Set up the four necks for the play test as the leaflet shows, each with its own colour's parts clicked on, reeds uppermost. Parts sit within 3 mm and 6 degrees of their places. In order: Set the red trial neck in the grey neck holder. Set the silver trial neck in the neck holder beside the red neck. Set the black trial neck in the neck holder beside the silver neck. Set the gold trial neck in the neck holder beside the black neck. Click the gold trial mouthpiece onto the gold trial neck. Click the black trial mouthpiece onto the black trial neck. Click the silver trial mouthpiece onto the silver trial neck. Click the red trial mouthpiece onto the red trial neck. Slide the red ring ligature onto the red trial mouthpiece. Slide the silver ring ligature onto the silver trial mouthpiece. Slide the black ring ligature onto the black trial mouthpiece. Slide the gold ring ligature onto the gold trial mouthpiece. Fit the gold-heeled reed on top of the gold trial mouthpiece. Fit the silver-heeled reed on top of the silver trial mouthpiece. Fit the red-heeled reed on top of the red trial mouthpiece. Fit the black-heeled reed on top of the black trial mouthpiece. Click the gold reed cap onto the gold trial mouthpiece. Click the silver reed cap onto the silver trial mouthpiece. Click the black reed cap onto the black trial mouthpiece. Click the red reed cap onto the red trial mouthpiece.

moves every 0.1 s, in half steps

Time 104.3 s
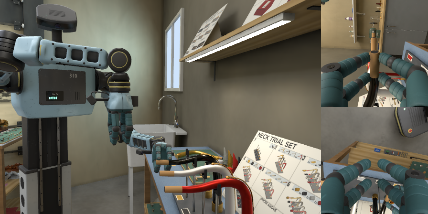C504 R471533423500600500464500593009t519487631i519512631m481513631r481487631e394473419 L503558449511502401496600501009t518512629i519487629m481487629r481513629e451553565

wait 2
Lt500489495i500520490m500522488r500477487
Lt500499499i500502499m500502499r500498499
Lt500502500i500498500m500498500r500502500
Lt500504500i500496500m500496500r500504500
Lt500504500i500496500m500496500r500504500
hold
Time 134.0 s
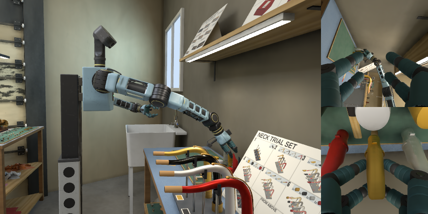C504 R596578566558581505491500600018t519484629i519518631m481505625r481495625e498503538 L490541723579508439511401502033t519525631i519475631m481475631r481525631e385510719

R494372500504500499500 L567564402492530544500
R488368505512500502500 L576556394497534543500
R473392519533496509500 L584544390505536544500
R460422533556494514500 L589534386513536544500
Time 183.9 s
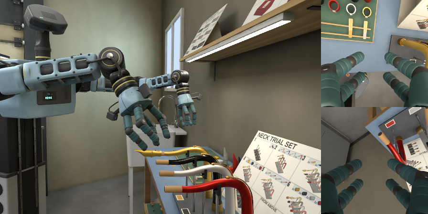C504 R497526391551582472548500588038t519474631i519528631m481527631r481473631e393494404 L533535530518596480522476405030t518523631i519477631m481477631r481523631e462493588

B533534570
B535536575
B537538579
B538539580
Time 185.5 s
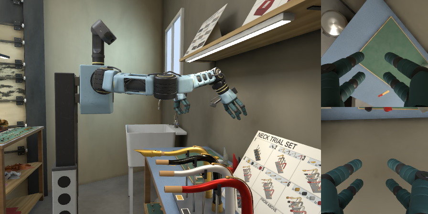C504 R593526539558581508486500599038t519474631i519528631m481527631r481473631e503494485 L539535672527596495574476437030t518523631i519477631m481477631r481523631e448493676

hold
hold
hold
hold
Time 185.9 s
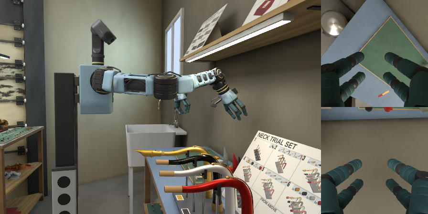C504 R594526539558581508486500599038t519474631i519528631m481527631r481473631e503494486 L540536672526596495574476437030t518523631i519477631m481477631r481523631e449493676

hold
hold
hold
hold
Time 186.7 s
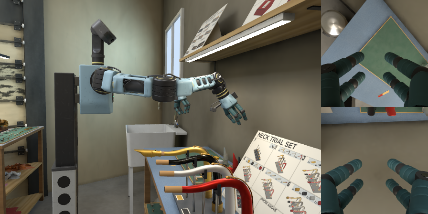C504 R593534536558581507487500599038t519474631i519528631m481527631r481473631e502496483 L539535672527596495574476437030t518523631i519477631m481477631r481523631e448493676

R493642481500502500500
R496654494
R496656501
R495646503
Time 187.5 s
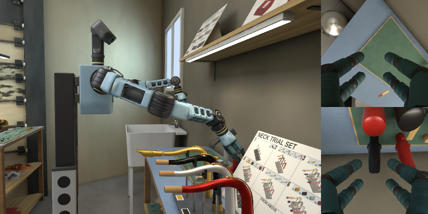C504 R592575534558581507488500599038t519474631i519528631m481527631r481473631e499512487 L540535672527596495574476437030t518523631i519477631m481477631r481523631e448493676

hold
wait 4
R498496499
hold
hold
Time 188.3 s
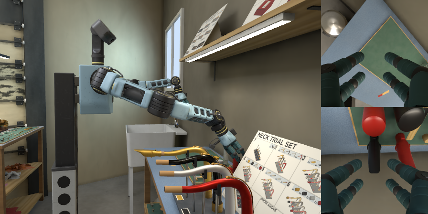C504 R592574535558581507488500599038t519474631i519528631m481527631r481473631e499512487 L540535672526596495574476437030t518523631i519477631m481477631r481523631e448493676

R496498499
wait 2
R508512501500502500500
R518526502500504500500
R527540502500504500500
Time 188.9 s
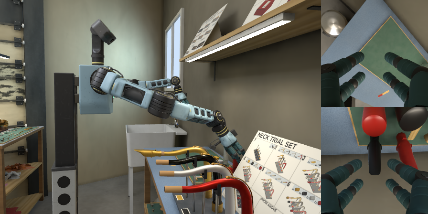C504 R594576535558581507489500599038t519474631i519528631m481527631r481473631e500513489 L539535671527596495574476437030t518523631i519477631m481477631r481523631e448493676

R528542503500504500500
R525540502
R520532502t500504501i500494500m500495500r500505500
R510518501
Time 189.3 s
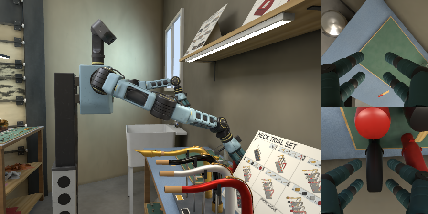C504 R599584535557582506490500600037t519474631i519527631m481526631r481473631e501515499 L540535672526596495574476437030t518523631i519477631m481477631r481523631e448493676

R503508499t500504500i500494500r500506500
Rm500499500r500502500
Rt500510497i500485495m500486496r500515495
R496498499t500502500i500498500m500498500r500502500
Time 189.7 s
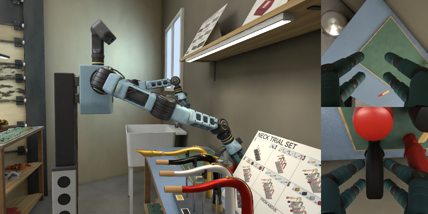C504 R600585535558581506491500600024t519479631i519520631m481521631r481480631e501516501 L539535672527596495574476437030t518523631i519477631m481477631r481523631e448493676

Rt500508497i500486495m500487496r500514495
Rt500520491i500469484m500474486r500526486
Rt500532482i500455467m500459470r500541470
Rt500532481i500454464m500465472r500535472
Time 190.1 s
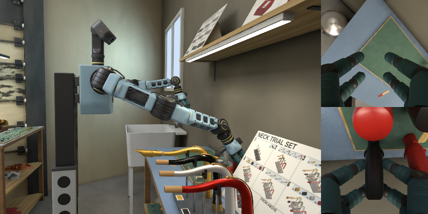C504 R600585535558581506491500600019t519482629i519517630m481506625r481496625e501516501 L540535672526596495574476437030t518523631i519477631m481477631r481523631e448493676

R496494499t500533481i500453463m500468474 L498498493t500502500i500498500m500498500r500502500
R496478499 L510498470500498500500
R496454499t500532482i500453462 L522500438500496500500r500502500
R496422499 L538500403500492500500
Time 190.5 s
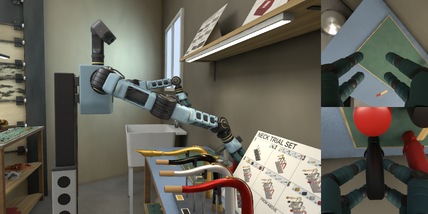C504 R600583535558581506491500600018t519483629i519517630m481505625r481496625e502515499 L541535669526596495574476438033t518524631i519475631m481475631r481524631e450493674

R496394499 L547500379501490498500
R494374500502502501500 L552500365501490498500
R487368506508506501500e507450465 L552500363501490498500
R472384521525518506500 L552500363501490498500
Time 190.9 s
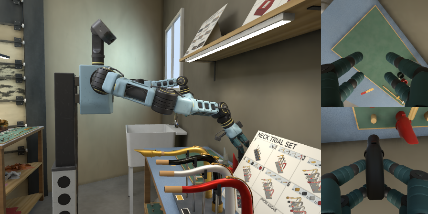C504 R599563535558581506492499600018t519483629i519517630m481505625r481496625e502508492 L550536646527596497578476442034t518525631i519475631m481475631r481525631e461493663

R455408536543530510500 L551500367501490498500
R440436550558544515500 L545502380499490497500
R429454557570552518500 L537500398499492497500
R423464563573558521500 L523500436
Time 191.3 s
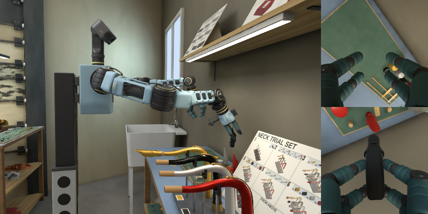C504 R591550543555582518515469594018t519483629i519517630m481505625r481496625e500505484 L559536625527596498581476447034t518525631i519475631m481475631r481525631e470491646

R422466565574560526500 L508498469501498498500
R422466567572560530500
R421466569573558534500e487516483
R419468569572558538500
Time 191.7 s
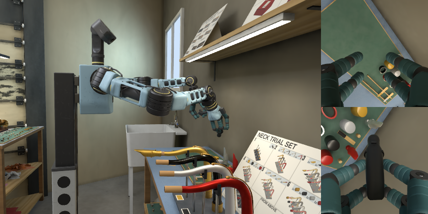C504 R578544554551579534551440562018t519483629i519517630m481505625r481496625e497509480 L561536621528596499582476448034t518525631i519475631m481475631r481525631e471490641

R420468567571558540500
R420468567568558543500 L496500501
R420468567567556547500
R419468570566554549500
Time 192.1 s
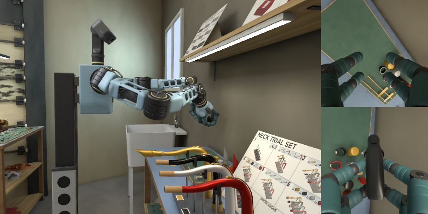C504 R566539564548575547577439519018t519483629i519517630m481505625r481496625e495512478 L561536621528596499582476448034t518525631i519475631m481475631r481525631e471490641

R419468570565554552500
R419466570563554554500
R419466569560550555500e494532519
R425470562555546551500e494530519
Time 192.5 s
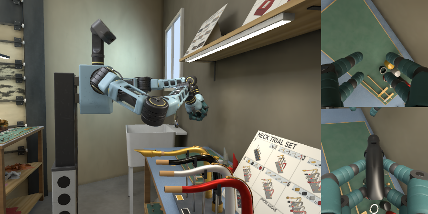C504 R552534576543568559590467472018t519483629i519517630m481505625r481496625e493518480 L561536621528596499582476448034t518525631i519475631m481475631r481525631e471490641

R437474553547538544500
R458484533530524531500
R478492516
hold
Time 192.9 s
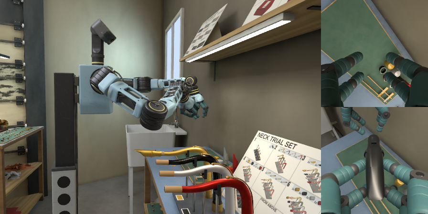C504 R543530585540562567586499449018t519483629i519517630m481505625r481496625e492522482 L561536621528596499582476448034t518525631i519475631m481475631r481525631e471490641

hold
R497498501
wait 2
L495498503
R497500503
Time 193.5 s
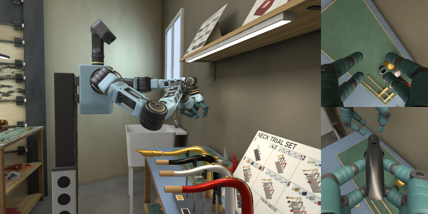C504 R542530585540562567586500449018t519483629i519517630m481505625r481496625e492522482 L561536621528596499582476448034t518525631i519475631m481475631r481525631e471490641

L495498503
hold
R496498501t500531483i500453461
hold
hold
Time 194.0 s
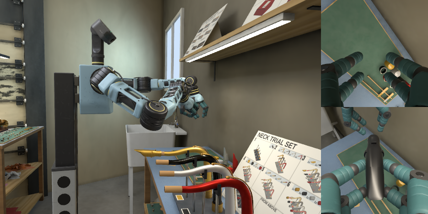C504 R542530585540562567586500449018t519483629i519517630m481505625r481496625e492522482 L561536621528596499582476448034t518525631i519475631m481475631r481525631e471490642

B500500498
B498498491
B496496480
B493494470
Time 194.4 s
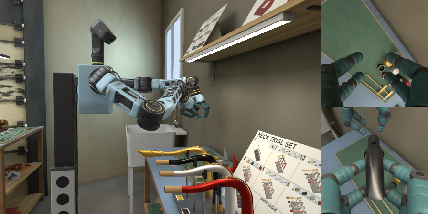C504 R543530579542562566584500446018t519483629i519517630m481505625r481496625e489522479 L562537615528596497580475445034t518525631i519475631m481475631r481525631e473490639

B491492460
B489490451
B488488442
B486487435
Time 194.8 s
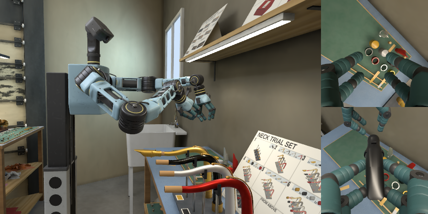C504 R540530552552562559575500434018t519483629i519517630m481505625r481496625e474522463 L565536584527596493570476433034t518525631i519475631m481475631r481525631e480490624

B484486430
B483485425
B483484421
R496498501 B482484418
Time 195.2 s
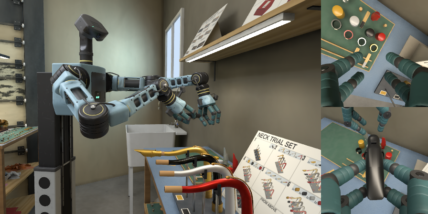C504 R531530519562562548561500421018t519483629i519517630m481505625r481496625e446522442 L562536545525596488556476421034t518525631i519475631m481475631r481525631e486490598

B481484418
B481484418
B482485420
B483486423
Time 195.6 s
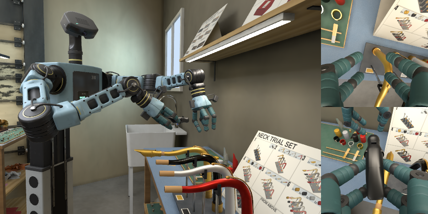C504 R511530481572562531540500408018t519483629i519517630m481505625r481496625e410522428 L547536500522596483535476410034t518525631i519475631m481475631r481525631e487490569

B484486428
B486487434
B487488441
B489490449
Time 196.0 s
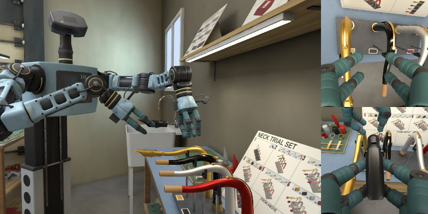C504 R486530453577562515519500402018t519483629i519517630m481505625r481496625e379522423 L525536463518596479515476404034t518525631i519475631m481475631r481525631e482490546

B491491457
B493493467
Ri500452460 B495495477
B497498488
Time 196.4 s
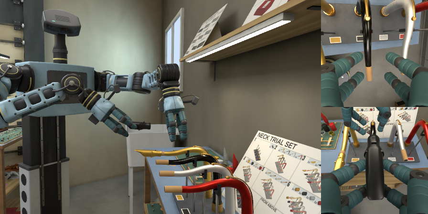C504 R474530443578562508510500401018t519483629i519517630m481505625r481496625e363522422 L514536449516596477506476403034t518525631i519475631m481475631r481525631e478490534

hold
hold
hold
hold
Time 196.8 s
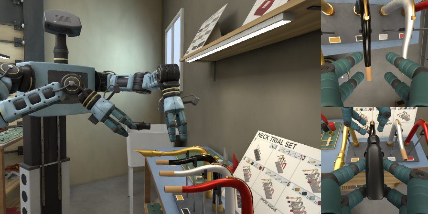C504 R475530443578562508510500401018t519483629i519517630m481505625r481496625e362522422 L515536450515596477506476403034t518525631i519475631m481475631r481525631e478490534

hold
hold
hold
hold
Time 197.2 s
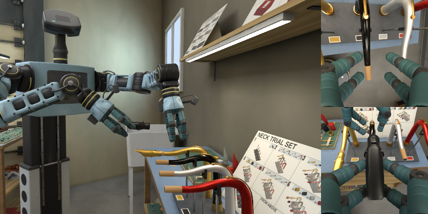C504 R474530443578562508510500401018t519483629i519517630m481505625r481496625e361522422 L514536449516596477506476403034t518525631i519475631m481475631r481525631e478490534

hold
hold
R501522504 L501530509500498500500t500497500i500503500m500503500r500497500
R501548504 L505562512t500491498i500514496m500513497r500487497
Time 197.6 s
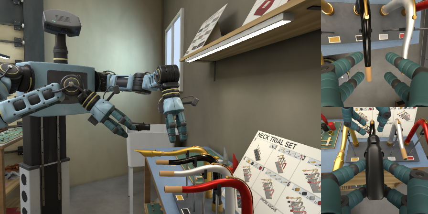C504 R474532443578562508510500401018t519483629i519517630m481505625r481496625e361522422 L514539450516596477507476403032t518524631i519476631m481476631r481524631e478491534

R504576508499500497500 L508586513t500498500i500503500m500503500r500498500
R506590506 L510584509500498500500t500487496i500520493m500519494r500481494
R506600508499502497500 L508572502t500503501i500496501m500496501r500504501
R504602508499502497500 L505554497
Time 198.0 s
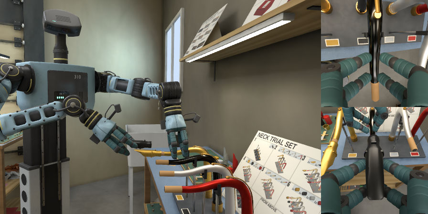C504 R476547444579561507510499400018t519483629i519517630m481505625r481496625e359528426 L516553450515596477508476403014t518517630i519486629m481486629r481514629e477497534

R502592507 L501532498i500490503r500510503
R502576507
R500548506 Lm500498501
Re501502503 L499498504
